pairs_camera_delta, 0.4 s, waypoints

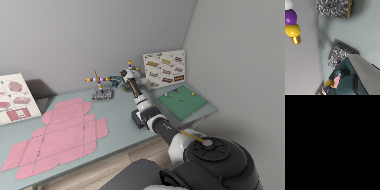R -254 -124 765, -97 -23 6, -8 58 81, 5, tips 15 32 124, 16 60 125, 7 44 67, -9 41 59, -21 41 53. Base. Head -35 41. Camera 628, 4 -71 -70

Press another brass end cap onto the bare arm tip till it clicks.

position x=+0 y=+0 z=+0 rotation rx=+0.0 ry=+0.1 rz=+0.0 grip=-5 thumb thumb_x=+0 thumb_y=+4 thumb_z=-1 index index_x=+0 index_y=-4 index_z=-1 middle middle_x=+0 middle_y=+0 middle_z=+0 ring ring_x=+0 ring_y=+0 ring_z=+0 little little_x=+0 little_y=-1 little_z=+1 | base forward=+0 left=+0 turn_left=+0.0 | head pan=-0.1 tilt=+0.0
